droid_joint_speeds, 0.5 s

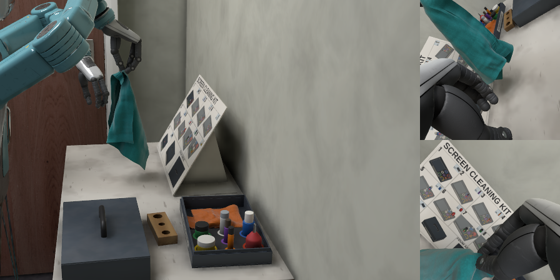R joints 142 43 -90 113 92 -93 72, 486 -166 334, -1 0 -100, 100 -5 -1, 0, tips 14 38 124, 18 50 125, 5 47 124. L joints 128 37 -97 127 87 -51 31, 426 23 193, 9 0 -100, -44 90 -4, 36, tips 15 -21 125, 21 -72 125, 4 -72 125. Torso joints 200. Base. Camera 149 -1684 665, 34 88 -33, 94 -35 3

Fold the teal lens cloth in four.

[0.03, -0.09, -0.10, -0.10, -0.06, -0.23, 0.41, 1.00, 0.000, 0.000, 0.000, 0.000, 0.000, 0.000, 0.000, 0.000, 0.000, -0.08, -0.31, -0.04, 0.09, -0.69, 0.04, 0.11, 0.62, 0.000, 0.000, 0.000, 0.000, 0.000, 0.000, 0.000, 0.000, 0.000, 0.000, 0.000, 0.000, 0.000]
